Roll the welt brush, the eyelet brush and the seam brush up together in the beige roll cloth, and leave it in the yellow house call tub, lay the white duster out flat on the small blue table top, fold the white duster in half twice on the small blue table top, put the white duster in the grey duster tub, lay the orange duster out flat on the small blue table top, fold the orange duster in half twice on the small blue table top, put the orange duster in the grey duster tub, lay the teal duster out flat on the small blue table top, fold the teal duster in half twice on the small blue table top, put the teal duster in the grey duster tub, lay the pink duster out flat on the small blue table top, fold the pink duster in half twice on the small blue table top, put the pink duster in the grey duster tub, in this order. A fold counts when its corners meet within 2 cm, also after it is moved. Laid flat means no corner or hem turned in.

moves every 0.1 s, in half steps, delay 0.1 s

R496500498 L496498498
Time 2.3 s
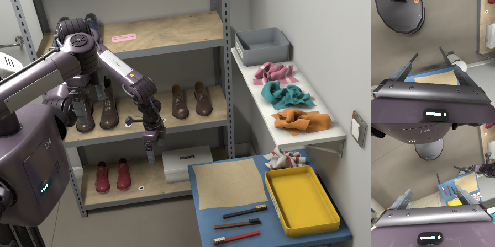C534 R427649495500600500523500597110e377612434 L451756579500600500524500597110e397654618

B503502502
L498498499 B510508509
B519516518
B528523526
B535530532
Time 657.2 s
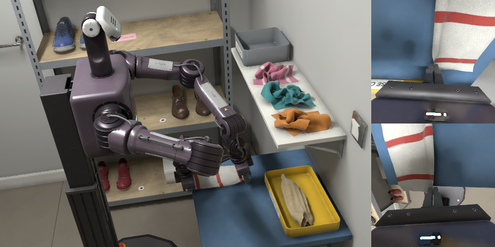C534 R479797570504596527513526404003e496691490 L537796577523597509487494599002e488699630

R498500500500500500508 L498500500498500500509
R498498498 L498498500
R498498498498500500506 L498498498500500500513
R498498496 L498498496
R498500496500500498505 L498498496500500500516
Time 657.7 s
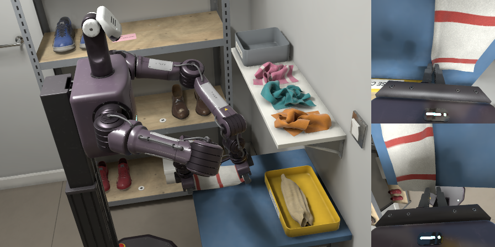C534 R479797569504596526513525404017e496690489 L537796576523597508487495599013e488699629

R499500494 L498498496
R499498494 L499498494
R501496494 L499496492
R499496494500498500504 L499494490498502500504
R499494492 L499492490
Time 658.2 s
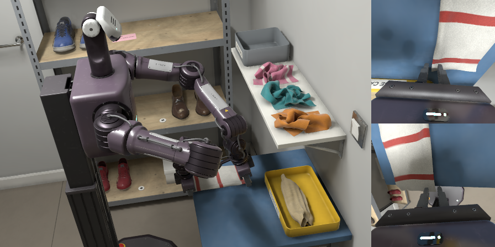C534 R479796567504596526513526404026e495690487 L537796574523597508487495599026e488699627

R499488490500502500500e489502477 L497488494500502500500
R495476489500510498500 L488476497500510500500
R491468489502518498504 L480464500498520500504
R491464493502522496500 L475460503498522500500
R493468495502520496500 L477466503500520500500
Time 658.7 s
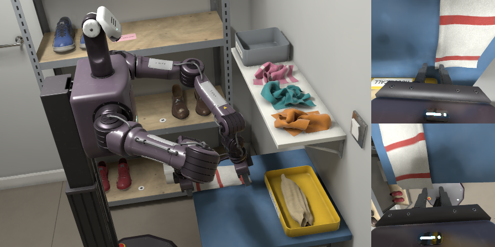C534 R478791564507596527505527404030e492688481 L535790572524597504498496600030e489695632

R494482497502512498500 L488480503500512500500
R498496500500504500500
hold
hold
R498498502
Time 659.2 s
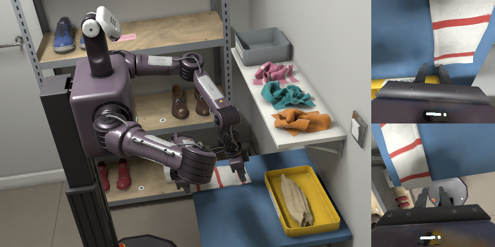C534 R478788563511596527498528404030e491688480 L533787572524597503505496600030e489694634

R496488502e502486502 L496488504e500488498
R496474502e502472502 L498474504e500472498
R498460502e500462500 L498460502e500462498
R498454502e498458498 L496452502e500460500
R498450502e498456498 L498450502e500458500
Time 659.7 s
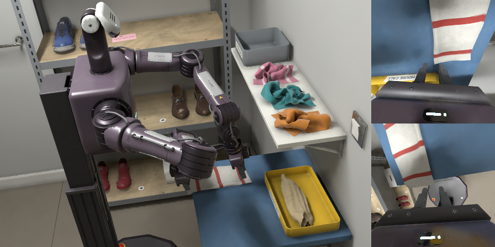C534 R478781563511596527498528404030e491680480 L532780572524597503505496600030e489686634

R498456502e500458500 L498456502e500460498
R498464502e500464500 L498464502e500466498
R498466502e500466500 L498466500e500468498
R498468502e500468500 L498468500e500470498
R498470502e500470500 L498468502e500472498
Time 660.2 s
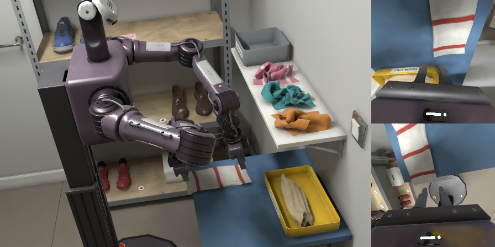C534 R478770563511596527498528404030e491670480 L533769572524597502505496600030e489676634

R498470502e500470500 L496468502e498470500
R498468502e500466500 L496468502e498468498
R498474502e500470502 L498474502e498470496
R498488502
hold
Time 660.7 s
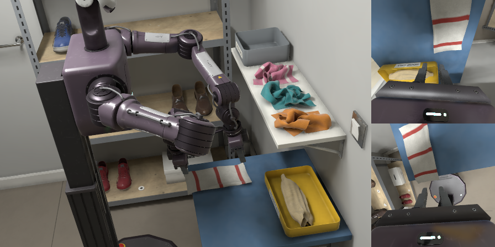C534 R478763563511596527498528404030e491663480 L533762572524597502505496600030e489668634

hold
hold
hold
R496500500502504498503 L492498513500506498500
R496502500504510498504 L485500524500512496503
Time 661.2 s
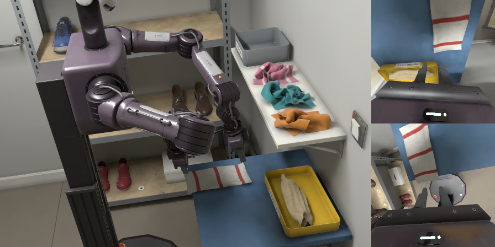C534 R478763563511595528498528404030e491663479 L532762572524597502506496600030e489668635

R496506498506518497500 L475504537503520492500
R498508498509524495500 L470506549503528490505
R496508498511528493500e472530468 L467506555503532488500
R496510498511528493503e464538462 L463508556505532489506
R498512496511528493500e462538465 L462508552505532489500
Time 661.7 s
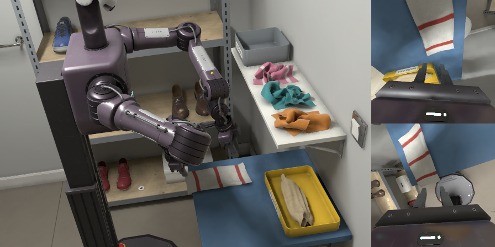C534 R478765562521593532479536409037e484670472 L525764584532595499529492595036e486666652

R498512496513528493500e460532465 L462508548506532487500
R496512498515528494500e454534464 L462510546506532487500
R496512498513528493500e455534469 L463510544506532487503e480488550
R496512496513526493500e458534477 L461510538506532487500e478486546
R498512498515526492504e465536486 L460512530506530487500
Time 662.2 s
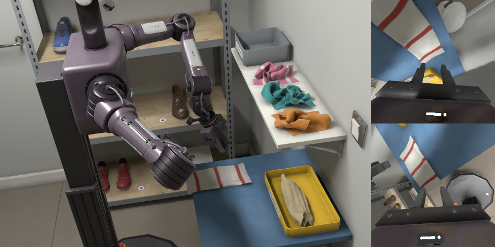C534 R477769561535587535459547422037e473680463 L515767597543590492555481582039e480662667

R498514500515524490500e476542497 L459514519506528485500e478508536
R498514500515522490505e481548508 L459514509508528483500e478524536
R498514504517522492500e481550510 L453514503508528481500e479528528
R498514504519520492500e477550511 L450516500511528479504e484522518
R497512506517518490500e474548513 L450516498513526479500e493520505
